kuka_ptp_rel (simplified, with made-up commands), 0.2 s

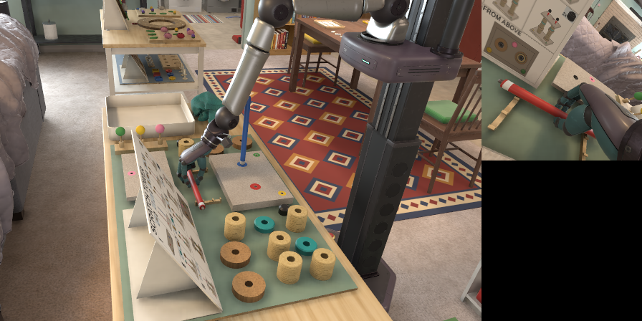R joints 4 94 0 66 -20 -18 19, 643 -3 33, 0 8 -100, 100 -1 0, 12, tips 15 33 124, 24 59 126, 6 60 125, -10 42 56, -22 42 51. Torso joints 938. Base. Camera 881 1063 773, -30 -81 -51, -95 31 8

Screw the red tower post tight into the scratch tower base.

PTP_REL {A1 3.21, A2 -1.89, A3 4.73, A4 2.19, A5 5.44, A6 0.89, A7 -10.69}
GRIP(0.0)
